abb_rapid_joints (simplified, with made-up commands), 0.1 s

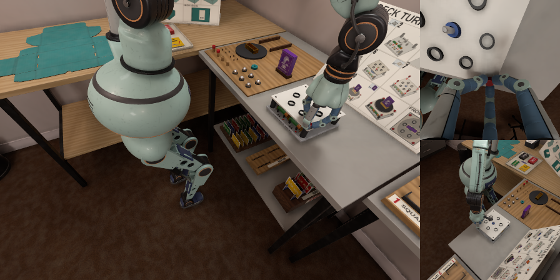R joints 51 34 103 10 38 44, 289 -391 869, -1 0 -100, -23 -97 0, 9, tips 0 -13 146, 10 7 145, -11 6 146. Torso joints 263. Base. Camera -155 -623 1278, 30 57 -77, 89 -45 2
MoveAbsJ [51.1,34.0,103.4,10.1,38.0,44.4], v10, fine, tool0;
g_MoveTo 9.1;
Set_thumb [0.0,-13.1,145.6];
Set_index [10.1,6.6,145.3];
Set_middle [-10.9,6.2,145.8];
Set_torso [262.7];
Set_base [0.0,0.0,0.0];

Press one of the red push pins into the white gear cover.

MoveAbsJ [51.1,34.1,103.5,10.0,37.8,44.5], v10, fine, tool0;
g_MoveTo 0.0;
Set_thumb [0.0,-3.7,141.1];
Set_index [-0.9,-0.5,138.8];
Set_middle [1.2,-0.8,138.8];
Set_base [-0.2,0.0,0.0];
